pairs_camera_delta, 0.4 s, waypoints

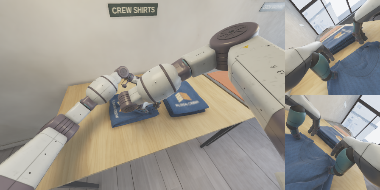R 58 95 664, 20 61 77, 84 -52 19, 46, tips 21 25 153, 30 91 155, 6 91 155. L 25 -27 788, 25 65 72, -95 31 6, 45, tips 21 -25 153, 30 -91 155, 6 -91 154. Base. Head -5 45. Camera 587, 0 -71 -71

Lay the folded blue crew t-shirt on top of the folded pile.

R: position x=+2 y=+7 z=+6 grip=+1 thumb thumb_x=+0 thumb_y=-1 thumb_z=+0 index index_x=+0 index_y=+0 index_z=+0 middle middle_x=+0 middle_y=+0 middle_z=+0 | L: position x=+1 y=+8 z=+6 grip=+1 thumb thumb_x=+0 thumb_y=-1 thumb_z=+0 | base forward=+0 left=+0 turn_left=+0.0
